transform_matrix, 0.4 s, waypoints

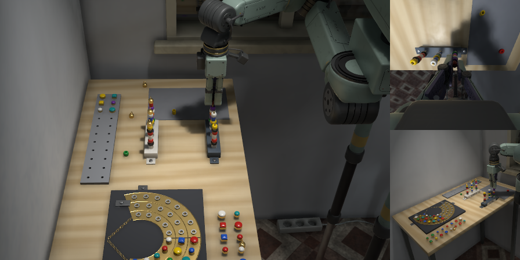R 551 -132 918, 0 0 -100, 0 -100 0, 8. Camera 652 953 1731, -4 -76 -65, -100 3 2
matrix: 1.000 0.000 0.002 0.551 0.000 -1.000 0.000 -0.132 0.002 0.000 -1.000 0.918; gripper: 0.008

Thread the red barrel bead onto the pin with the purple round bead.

matrix: 1.000 0.001 0.003 0.551 0.001 -1.000 0.002 -0.133 0.003 -0.002 -1.000 0.910; gripper: 0.000
